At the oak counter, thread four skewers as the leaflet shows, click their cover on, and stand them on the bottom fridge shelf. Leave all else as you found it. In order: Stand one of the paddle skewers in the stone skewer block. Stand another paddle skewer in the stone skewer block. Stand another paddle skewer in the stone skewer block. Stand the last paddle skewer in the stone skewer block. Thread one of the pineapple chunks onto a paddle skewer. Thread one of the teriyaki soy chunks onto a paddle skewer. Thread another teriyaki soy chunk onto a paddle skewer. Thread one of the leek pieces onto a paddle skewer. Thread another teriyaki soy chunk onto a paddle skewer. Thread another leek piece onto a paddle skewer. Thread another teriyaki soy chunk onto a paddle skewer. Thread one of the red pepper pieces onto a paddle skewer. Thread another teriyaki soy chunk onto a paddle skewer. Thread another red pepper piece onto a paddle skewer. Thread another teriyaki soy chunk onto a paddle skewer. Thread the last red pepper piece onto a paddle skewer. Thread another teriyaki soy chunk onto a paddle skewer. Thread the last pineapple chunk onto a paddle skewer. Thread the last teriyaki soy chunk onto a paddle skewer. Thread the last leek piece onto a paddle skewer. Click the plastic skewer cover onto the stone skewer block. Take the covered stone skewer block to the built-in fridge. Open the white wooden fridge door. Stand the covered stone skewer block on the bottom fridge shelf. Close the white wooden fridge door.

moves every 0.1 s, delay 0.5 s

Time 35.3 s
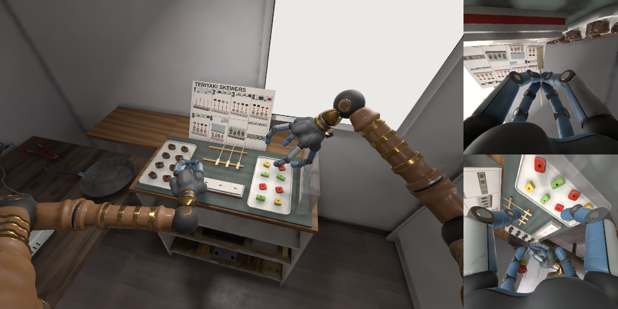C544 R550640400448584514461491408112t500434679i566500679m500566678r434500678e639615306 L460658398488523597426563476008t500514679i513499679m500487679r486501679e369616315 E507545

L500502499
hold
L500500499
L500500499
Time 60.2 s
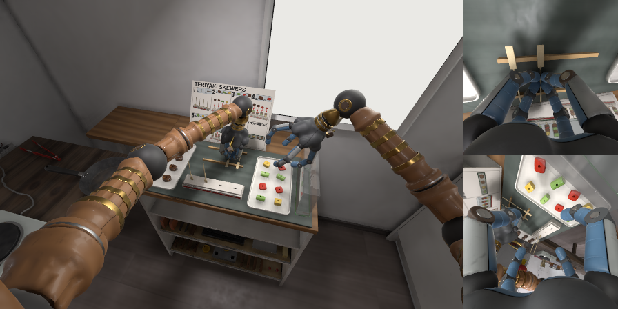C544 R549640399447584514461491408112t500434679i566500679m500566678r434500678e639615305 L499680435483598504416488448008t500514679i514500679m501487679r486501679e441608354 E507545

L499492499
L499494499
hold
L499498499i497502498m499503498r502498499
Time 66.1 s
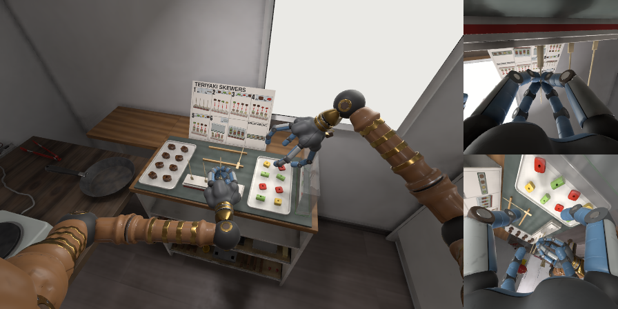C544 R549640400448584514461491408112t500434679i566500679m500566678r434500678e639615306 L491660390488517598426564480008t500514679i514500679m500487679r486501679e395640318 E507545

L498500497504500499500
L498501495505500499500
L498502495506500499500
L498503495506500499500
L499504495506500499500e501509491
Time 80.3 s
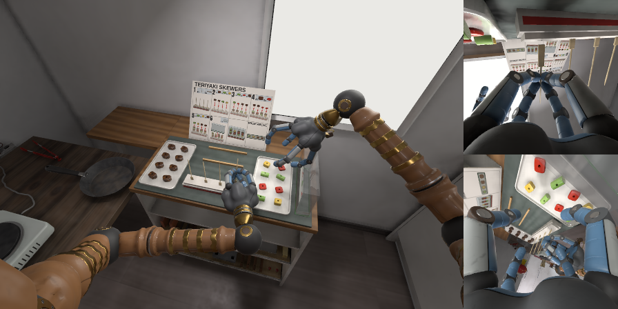C544 R549640400448584514461491408112t500434679i566500679m500566678r434500678e639615306 L506658386489518598427565480008t500514679i513500679m500486679r487500679e410652313 E507545

L499501499
hold
hold
hold
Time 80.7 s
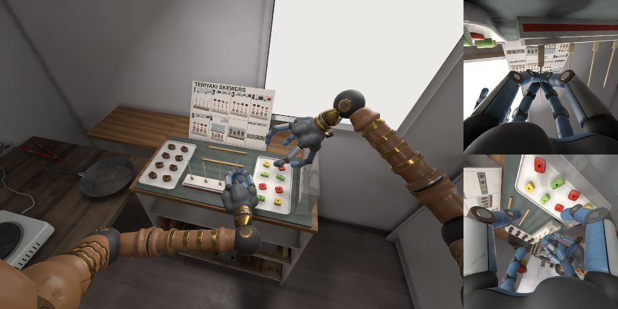C544 R549640400448584514461491408112t500434679i566500679m500566678r434500678e639615306 L506660386490518598427565480008t500514679i513500679m500486679r487500679e410653312 E507545

L498499498502500499500
L498500497503500498500
L497501496504500498500
L497502495505500498500
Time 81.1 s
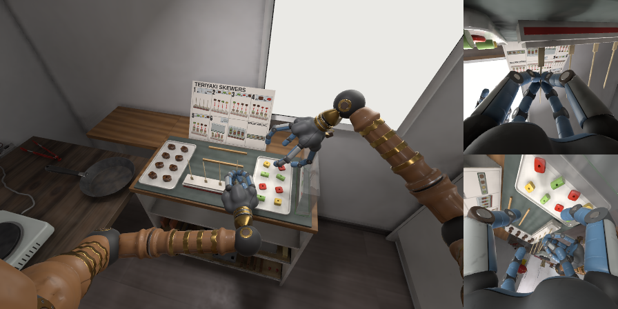C544 R549640400448584514461491408112t500434679i566500679m500566678r434500678e639615306 L506661386490518598427565480008t500514679i513500679m500486679r487500679e410653312 E507545

L497503495506500497500
L498503496506500497500
L498504496505499498500
L498505497504499499500
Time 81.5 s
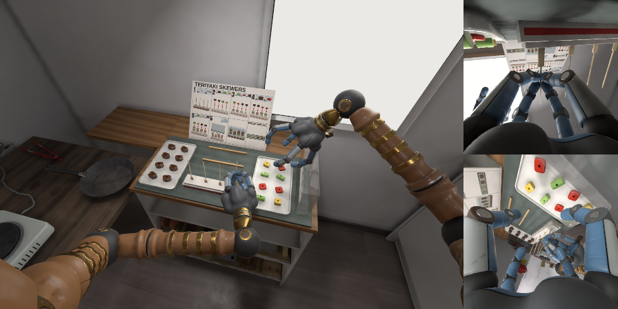C544 R549640400447584514461491408112t500434679i566500679m500566678r434500678e639615306 L506661386490515598428567482008t500514679i513500679m500486679r487500679e409653312 E507545

L499506498502500499500
L499505499
L499504499
L499503499
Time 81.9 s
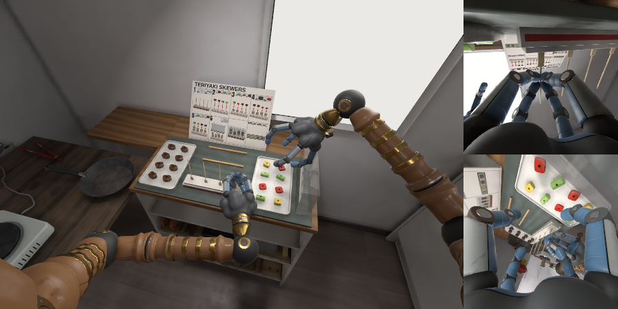C544 R549640400448584514461491408112t500434679i566500679m500566678r434500678e639615306 L505662384490507599430571488008t500514679i513500679m500486679r487500679e408653310 E507545

hold
hold
hold
R502495497497502501500 Lt500499500i498501499m500501500r502499499
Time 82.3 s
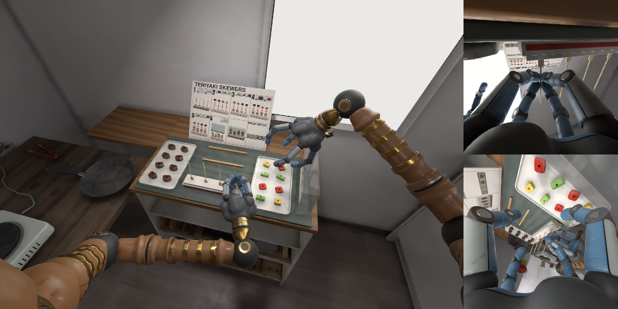C544 R549640400448584514461491408112t500434679i566500679m500566678r434500678e639615306 L505664384490505599431572489008t500514679i513500679m500486679r487500679e408654310 E507545

R506490494494505503500 L499499497t500499500i499500500m500501500r501500500
R511486492492508504500 L500497490t500501500i501500500m500499500r499500500
R513484490489509505500 L503494483t500502500i502500500m500498500r498500500
R514481490488510506500 L511490479496501500500t500503499i503500499m500497499r497500499
R515481489487511507500 L519485480491502500500t500506500i506500500m500494500r493500500e516518482
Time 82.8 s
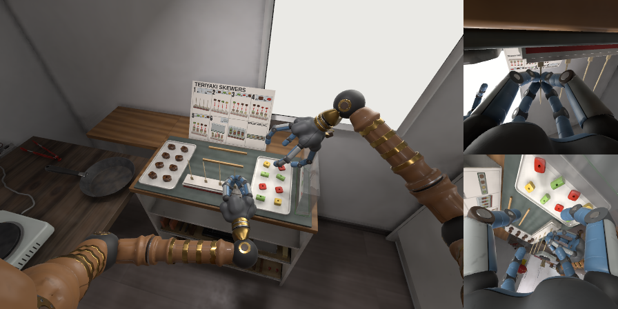C544 R549640400448584514461491408112t500434679i566500679m500566678r434500678e639615306 L505665384490505599431572489008t500514679i513500679m500486679r487500679e408654310 E507545

R516481489487511507500 L528481484486503500500t500511500i511501500m500489500r489500500e526523478
R516481489487510507500 L533480488484504500500t500512500i513501500m499488500r487500500
R516480490487510507500 L531484492484506501500
R515481489487511507500e508494494 L525490495486509504500t500504500
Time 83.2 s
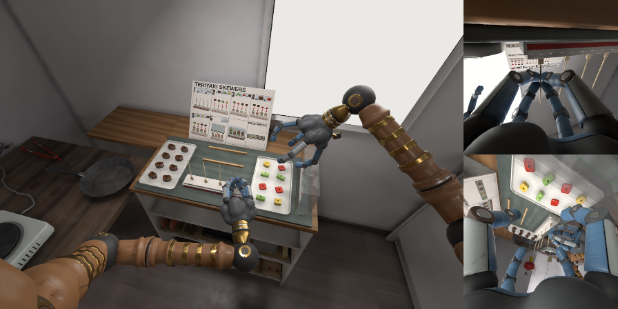C544 R554635397444582510452478415112t500434679i566500679m500566678r434500678e641614304 L505664380490505599431572489010t500515679i514499679m501485679r486500679e409655309 E507545

R514481489487511506500 L515495497490512507500
R514483488487510506500 L508497498493514508500
R515485487487510507500 L504498499494515509500
R516487487487511507500 L504498500493516509500
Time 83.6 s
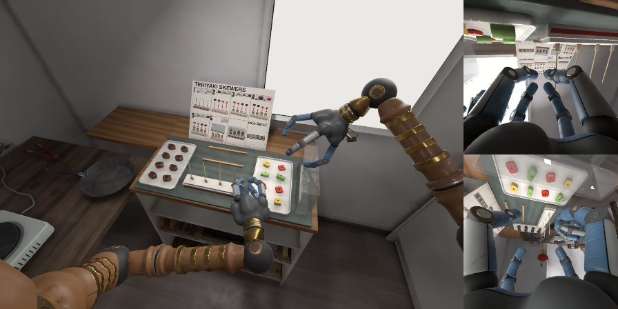C544 R561626392437578505442457430112t500434679i566500679m500566678r434500678e644613302 L517657373494525597430568479030t500525679i523500678m500476678r477500679e420662303 E507545

R517490487487511507500 L505499500493516508500
R518493486487510507500 L505499499493516508500
R518495485487510507500e507504484 L504499500494516508500
R518497485487510507500 L505499501494517507500
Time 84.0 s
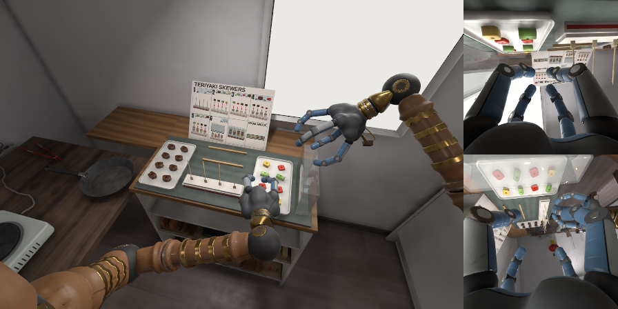C544 R567619388430572501437440451112t500434679i566500679m500566678r434500678e648611298 L526655372506541591421557479038t500529679i529500678m500471678r471500679e423662305 E507545

R519500484487510507500 L505500500494517507500
R519503484487511507500 L505501500494517507500
R520505483487511506500 L505501501494517507500
R520506483487510506500e504510477 L505500501494518506500
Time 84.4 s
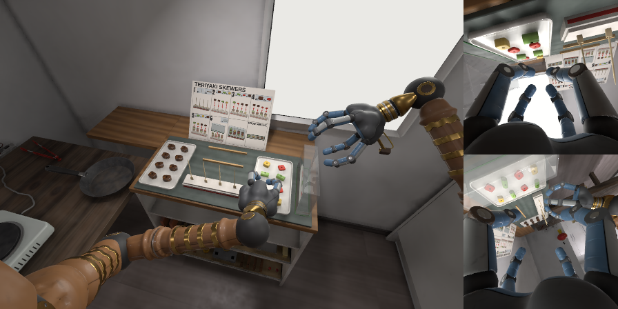C544 R576614382422563500439424479112t500434679i566500679m500566678r434500678e652614288 L529655372522553582410543497039t500529679i529500679m500471678r471500679e415654314 E507545

R520506483487510507500e504509477 L505500501495518507500
R520506483487511507500 L505500501495517507500
R520506483487511506500 L506500501495517507500
R520506483487510506500 L506500501496517508500
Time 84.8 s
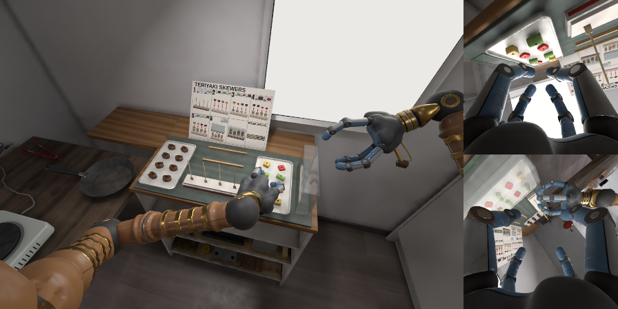C544 R584614376417556501444417501112t500434679i566500679m500566678r434500678e654619281 L532656371534562571407535514039t500529679i529500678m500471678r471500679e411648319 E507545

R520506483487510507500 L505501501496517509500e499468525
R520506483487511507500 L505501502496516509500e503467525
R520506482487511506500 L507500501495516510500e509470524
R520505482487510506500 L507500500495515511500e514470524
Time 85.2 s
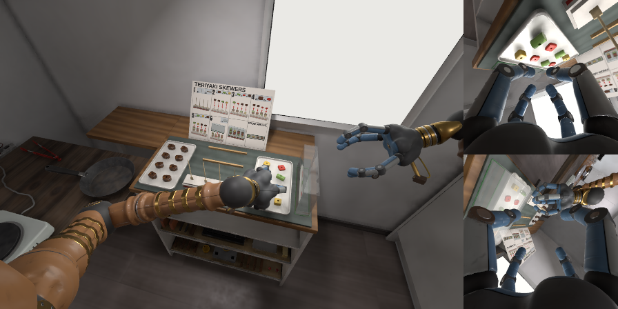C544 R593617369412548506455415527112t500434679i566500679m500566678r434500678e655624269 L535657372543571556410526536039t500529679i529500678m500471678r471500679e406638327 E507545

R518505483488509506500 L506500500496515511500
R516505485489509506500e499504480 L506500501496514512500
R513504488491507505500 L507500501495513512500
R510502490493505503500 L508500500495513512500
